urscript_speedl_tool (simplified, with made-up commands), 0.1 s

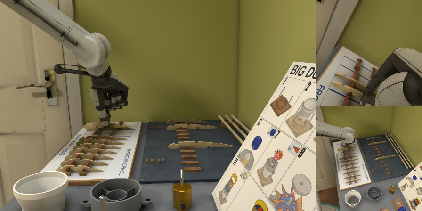R -187 239 959, 0 99 10, 11 -10 99, 0, tips 21 55 177, 23 76 178, 9 64 89, -15 61 79, -31 60 72. Base. Camera 288, -1 19 98, 100 3 0

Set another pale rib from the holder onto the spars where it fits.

speedl(in_tool([-0.001, -0.001, 0.020, 0.00, 0.00, 0.00]), a=5)
rq_move(255)
set_thumb([0.000, 0.000, 0.000])
set_index([0.000, 0.000, 0.000])
set_middle([0.000, 0.000, 0.000])
set_ring([0.000, 0.000, 0.000])
set_little([0.000, 0.000, 0.000])
set_base([0.000, 0.000, 0.00])
